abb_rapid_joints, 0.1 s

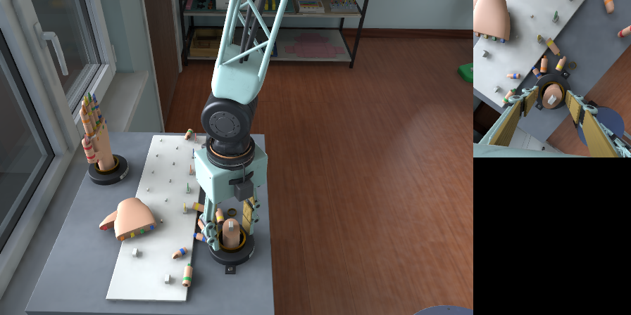R joints 9 62 106 1 13 49, 761 -119 838, 0 0 -100, -86 -51 0, 77. Torso joints 329. Base. Camera 741 404 1544, 1 -74 -67, -100 -2 1
MoveAbsJ [9.3,61.7,105.7,0.7,12.5,49.2], vmax, fine, tool0;
g_MoveTo 76.8;
Set_torso [329.0];
Set_base [0.0,0.0,0.0];

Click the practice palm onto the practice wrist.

MoveAbsJ [8.2,59.2,104.9,-6.9,16.1,57.6], vmax, fine, tool0;
g_MoveTo 111.7;
Set_base [-0.1,0.0,0.0];
